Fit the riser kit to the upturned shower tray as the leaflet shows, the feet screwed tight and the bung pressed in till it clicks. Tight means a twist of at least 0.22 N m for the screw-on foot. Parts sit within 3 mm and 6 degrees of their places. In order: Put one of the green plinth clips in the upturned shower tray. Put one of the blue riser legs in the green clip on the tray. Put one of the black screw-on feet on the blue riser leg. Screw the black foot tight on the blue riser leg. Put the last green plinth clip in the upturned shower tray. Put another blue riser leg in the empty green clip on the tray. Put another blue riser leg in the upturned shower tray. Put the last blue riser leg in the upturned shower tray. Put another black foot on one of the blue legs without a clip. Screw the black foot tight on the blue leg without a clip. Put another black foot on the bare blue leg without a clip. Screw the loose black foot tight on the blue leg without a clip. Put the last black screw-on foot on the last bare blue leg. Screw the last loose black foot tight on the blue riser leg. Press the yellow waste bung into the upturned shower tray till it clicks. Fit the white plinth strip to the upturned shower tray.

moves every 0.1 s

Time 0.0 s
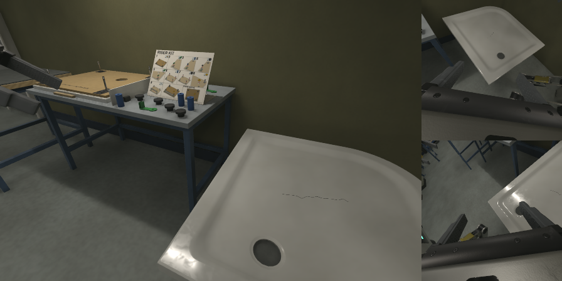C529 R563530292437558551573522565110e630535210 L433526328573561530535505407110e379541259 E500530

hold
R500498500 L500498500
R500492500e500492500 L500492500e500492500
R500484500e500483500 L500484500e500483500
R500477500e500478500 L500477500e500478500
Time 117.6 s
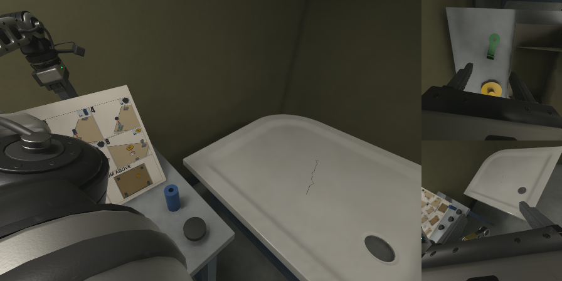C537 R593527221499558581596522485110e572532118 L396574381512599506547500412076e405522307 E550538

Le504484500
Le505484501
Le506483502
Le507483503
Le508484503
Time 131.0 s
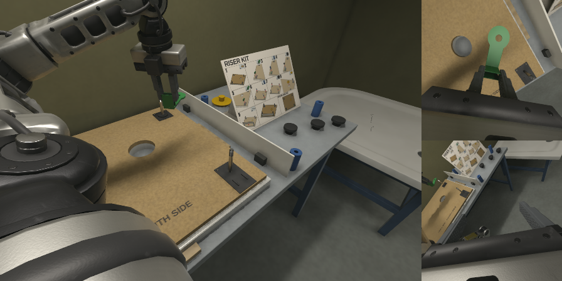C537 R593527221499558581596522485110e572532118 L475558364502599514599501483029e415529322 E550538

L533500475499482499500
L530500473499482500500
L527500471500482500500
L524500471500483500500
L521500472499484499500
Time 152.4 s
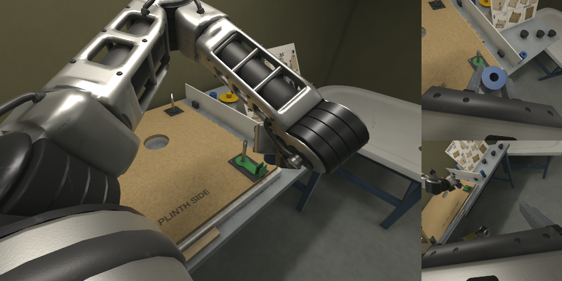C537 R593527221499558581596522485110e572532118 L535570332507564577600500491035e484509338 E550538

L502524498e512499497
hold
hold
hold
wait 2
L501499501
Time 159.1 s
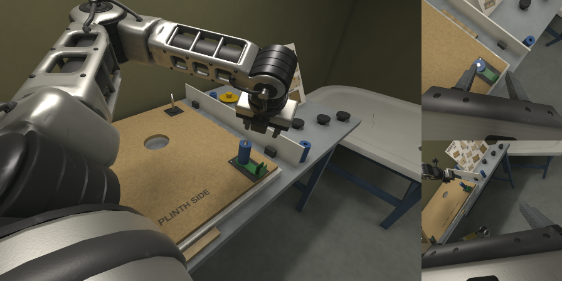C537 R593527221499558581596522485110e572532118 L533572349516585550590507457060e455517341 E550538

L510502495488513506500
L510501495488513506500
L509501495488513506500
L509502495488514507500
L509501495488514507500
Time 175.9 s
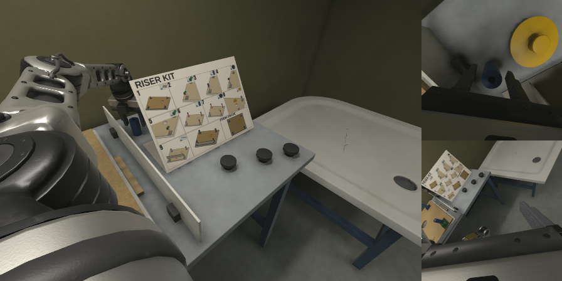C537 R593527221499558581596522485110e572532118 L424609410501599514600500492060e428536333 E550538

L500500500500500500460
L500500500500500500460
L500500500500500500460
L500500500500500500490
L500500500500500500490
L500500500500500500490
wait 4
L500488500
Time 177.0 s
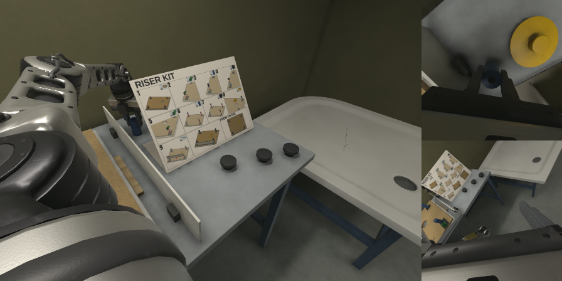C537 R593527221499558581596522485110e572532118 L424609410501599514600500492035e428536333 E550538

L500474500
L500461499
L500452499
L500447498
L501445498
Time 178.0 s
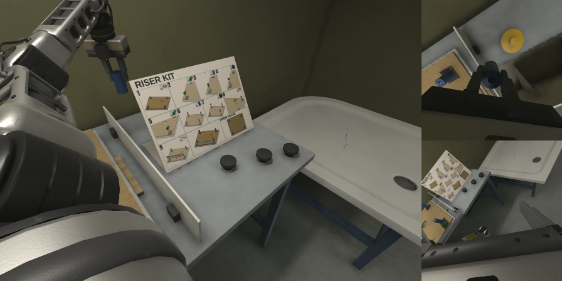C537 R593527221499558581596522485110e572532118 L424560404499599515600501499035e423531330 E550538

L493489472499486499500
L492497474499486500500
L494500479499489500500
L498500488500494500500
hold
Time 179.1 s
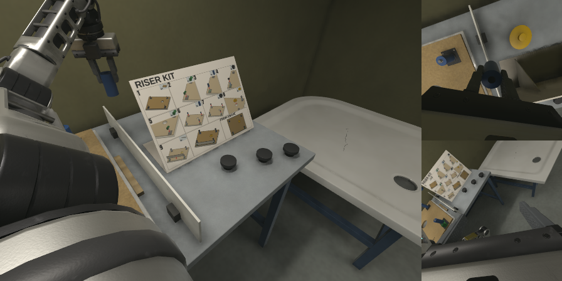C537 R593527221499558581596522485110e572532118 L421558394497599514598500518035e416539323 E550538

B485500500
B474500500
L499499498500500499500 B464500500
B455500500
L499500499 B447500499
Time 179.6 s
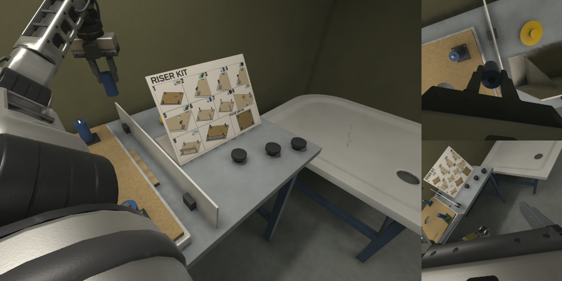C537 R593527221499558581596522485110e572532118 L421558394497599514598500518035e416539323 E550538

L499500500 B441500499
B437500500
B435500500
B434500499
B434500499
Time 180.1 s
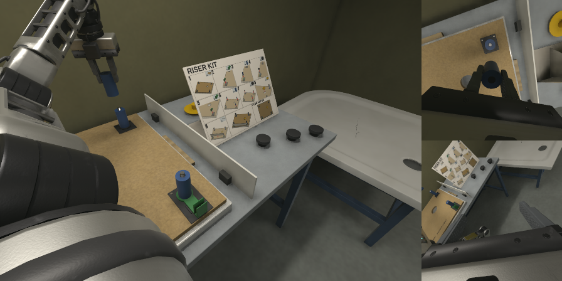C537 R593527221499558581596522485110e572532118 L421558394498599514598500518035e416539323 E550538

B437500500
B441500500
B447500500
B455500500
B463500500
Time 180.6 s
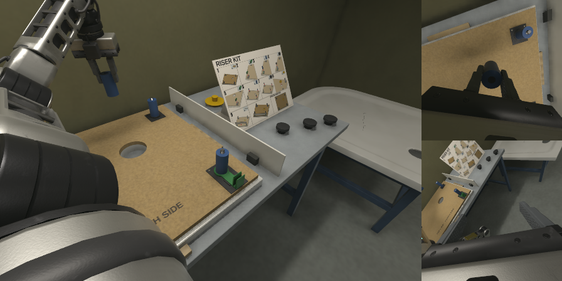C537 R593527221499558581596522485110e570532117 L421558394498599514598500518035e415539322 E550538

B473500500
B483500500
hold
B499500507
B501500520
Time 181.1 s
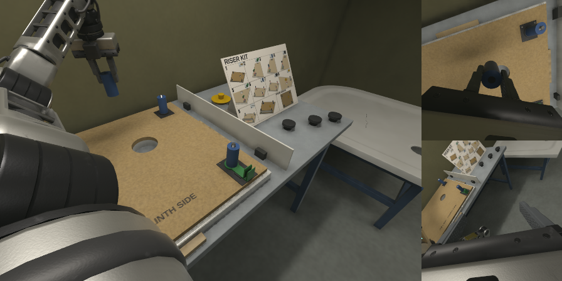C537 R593527221499558581596522485110e572532118 L421558394498599514598500518035e416539323 E550538

L499500499 B500500535
L498500499 B499500548
R500500501 B499500559
L499500500 B500500567
R500500501 L499500500 B500500571
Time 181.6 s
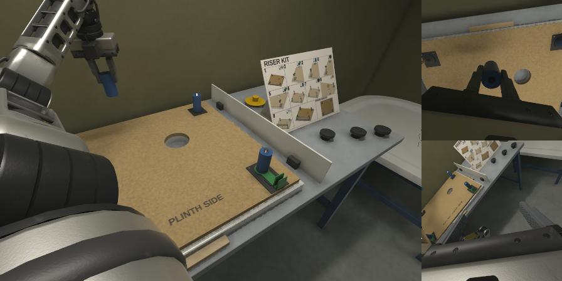C537 R593527221499558581596522485110e572532118 L421558394498599514598500518035e416539323 E550538

B500500572
B500500571
B500500567
B500500559
B500500548
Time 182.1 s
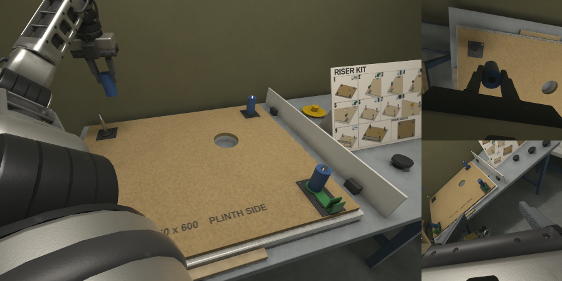C537 R593527221499558581596522485110e572531118 L420558394498599514598500518035e416539323 E550538

L501499500 B500500536
R500500499 B500500523
L502500500
R500500499 L502500500
hold
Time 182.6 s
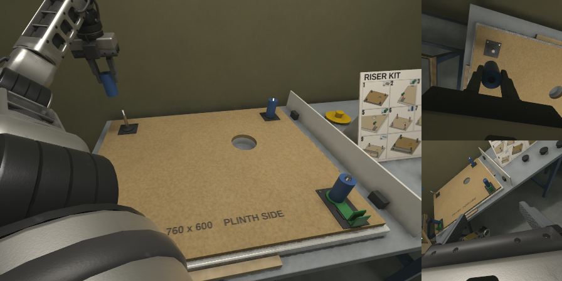C537 R593527221499558581596522485110e572532118 L421558394498599514598500518035e416539323 E550538

hold
hold
L500512501
L500525502
L499531503
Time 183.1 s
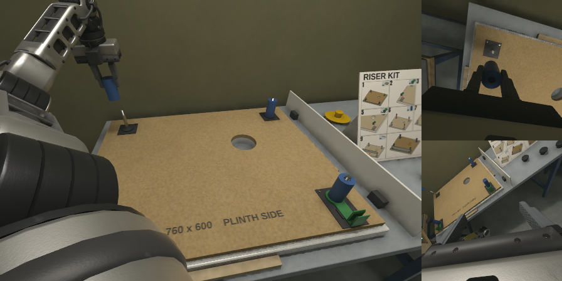C537 R593527221499558581596522485110e572532118 L421563394497599514598500518035e415540322 E550538

L500528502
L500516501
L500505500
hold
hold
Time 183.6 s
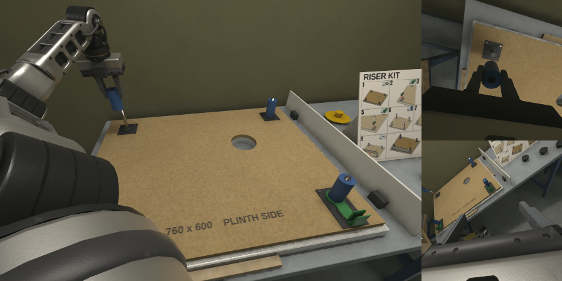C537 R593527221499558581596522485110e572532118 L421571395498599514598500518035e413542320 E550538

L498500510
L497502518500501501500
L498506518
L498510513
L499511507501500500500
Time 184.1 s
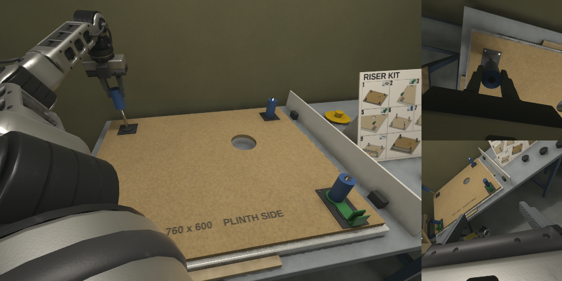C537 R593527221499558581596522485110e572532118 L420575402497599514598501517035e417538324 E550538

L500510502
L500507500
L500504500
L500502500
hold
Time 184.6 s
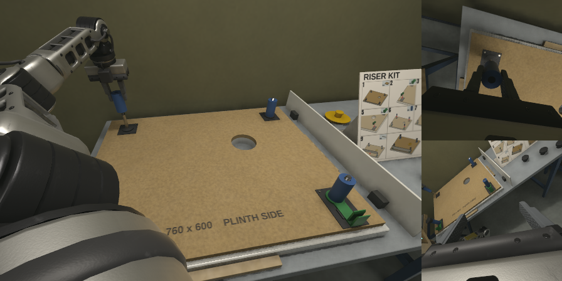C537 R593527221499558581596522485110e572532118 L420578402497599514598501517035e417538324 E550538

hold
L500507500
L500516500
L500526500
L500533500e498508497
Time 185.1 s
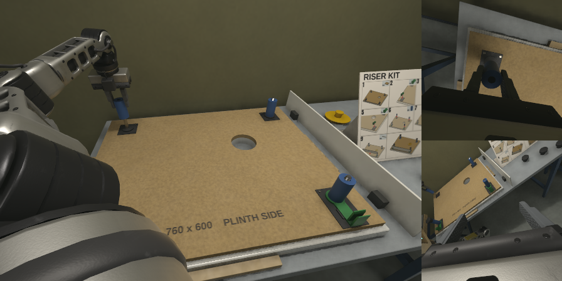C537 R593527221499558581596522485110e572532118 L420584402497599514598501517035e416539323 E550538

L500532500
L500525500
L500516499
L500507500
L500503500
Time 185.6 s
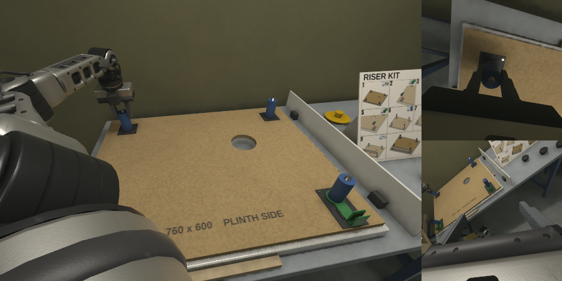C537 R593527221499558581596522485110e572532118 L420596402497599514598501517035e416541322 E550538

hold
hold
L500499500500500500525
hold
L500500500
hold
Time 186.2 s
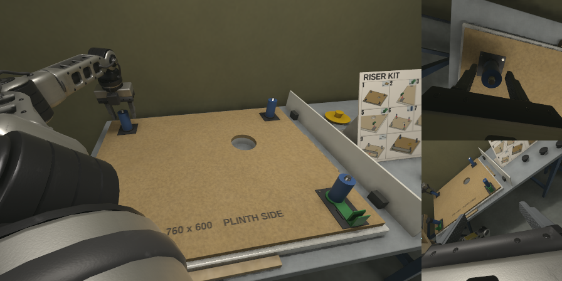C537 R593527221499558581596522485110e572532118 L420596402497599514598500517060e415541322 E550538

hold
hold
L500490498500500500517
L501479497
L501465495
L503455495
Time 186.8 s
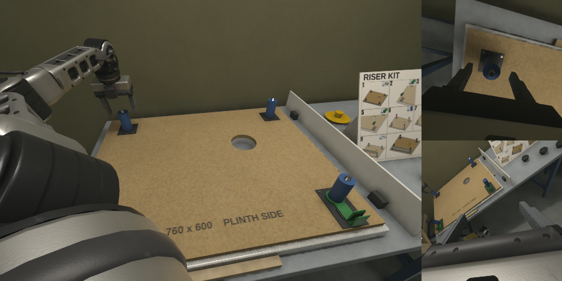C537 R593527221499558581596522485110e572532118 L420587401497599514598500517077e415541322 E550538

L511458497500502500500
L523467500499505501500
L538482502498507501500
L551494503498509501500
L556500503498510501500
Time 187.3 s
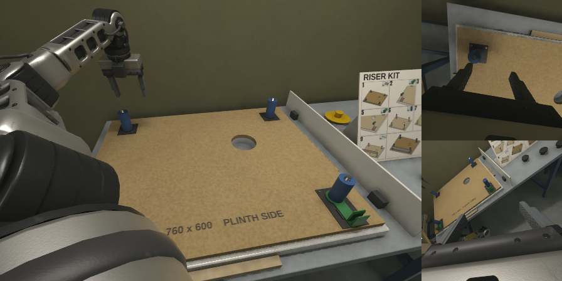C537 R593527221499558581596522485110e572532118 L435573401497599513600502507077e419536326 E550538

L556500503498510500500
L556500502498510500500
L556500501498510500500
L555500498498510500500e526484514
L555500496498510499500
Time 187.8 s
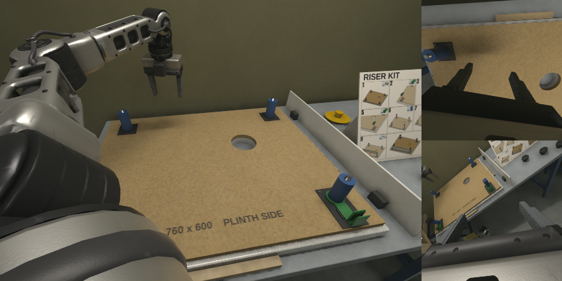C537 R593527221499558581596522485110e572532118 L466573402498600509599503488077e432528335 E550538

L554499494498510499500
L554500492498511500500
L553500489498511500500
L553500486498510500500
L552500484498510500500
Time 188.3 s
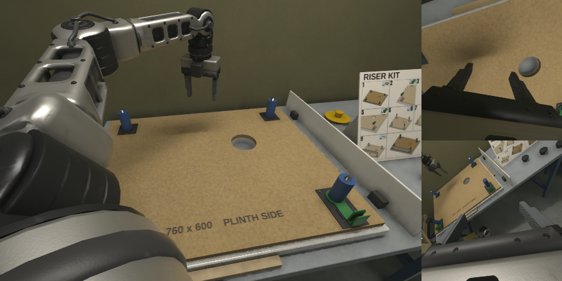C537 R593527221499558581596522485110e572532118 L496573397500600506595502469077e448522340 E550538

L552500482498510500500
L552500479498510500500
L552499478498510500500e534492502
L551500478498511500500e536493501
L549499479498510500500e537494499
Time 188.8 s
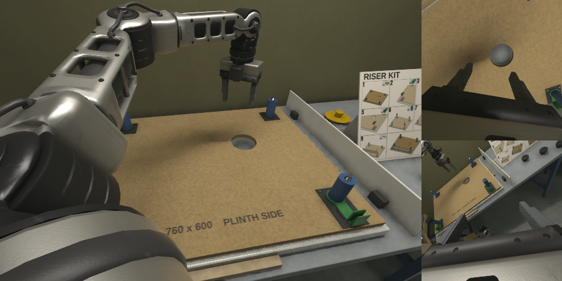C537 R593527221499558581596522485110e572532118 L524573386500600502587501451077e466519343 E550538

L540500483498508500500e531498498
L528500488499506500500
L514500494
hold
L500500500
hold
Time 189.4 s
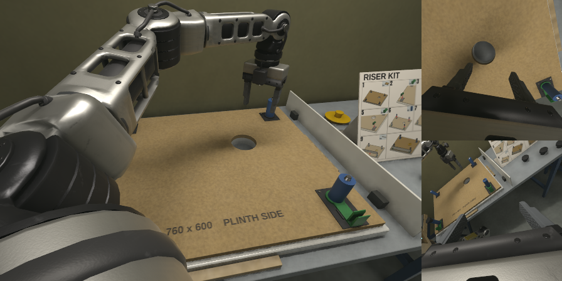C537 R593527221499558581596522485110e572532118 L537573381500600500582500443077e476519342 E550538

B500500499
B500500492
B500500479
L501500500 B500500465
R500500499 L502500499 B500500452
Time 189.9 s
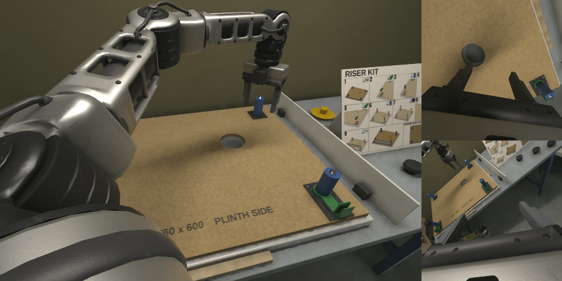C537 R593527221499558581596522485110e574532119 L537573381500600500582500443077e474519342 E550538

R500500499 B500500441
R500500499 L501500499 B500500433
L501500500500501500500 B500500429
B500500428
B500500430
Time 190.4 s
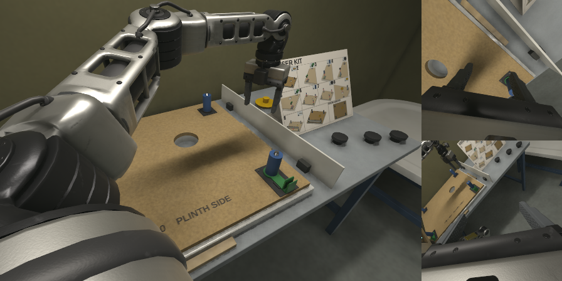C537 R592527221499558581596522485110e574532120 L538573381500600500582500442077e474519341 E550538

B500500435
B500500444
B500500455
L499500501 B500500467
B500500482
